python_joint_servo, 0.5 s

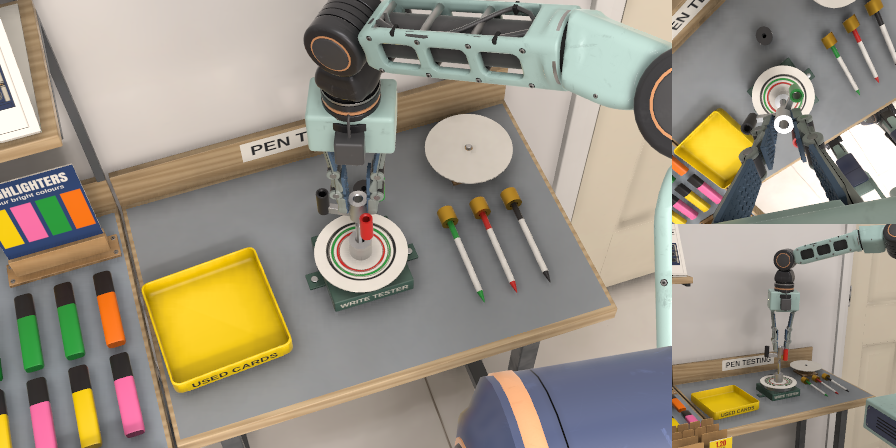R joints 21 47 63 88 -43 71 67, 540 170 170, 0 0 -100, -31 -95 0, 21. Torso joints 310. Base. Camera -150 302 1159, 55 -8 -83, -23 -97 -6
arm.servo_j([0.363, 0.823, 1.092, 1.542, -0.758, 1.247, 1.162])
arm.gripper.move(0.021)
torso.move(0.310)
base.move(0.000, 0.000, 0.000)

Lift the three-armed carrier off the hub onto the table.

arm.servo_j([0.450, 0.726, 1.141, 1.875, -0.765, 1.061, 1.331])
arm.gripper.move(0.014)
torso.move(0.309)
